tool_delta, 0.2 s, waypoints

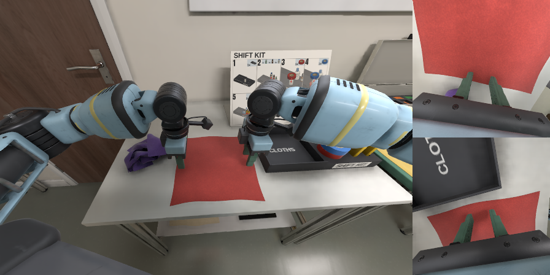R 138 356 287, 0 100 0, 3 0 -100, 36. L -80 362 281, -1 100 0, 3 0 -100, 36. Base. Head 14 43. Camera 387, 0 68 73, 100 0 0

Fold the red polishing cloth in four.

R499500512 L500502512500500500500 B500500500
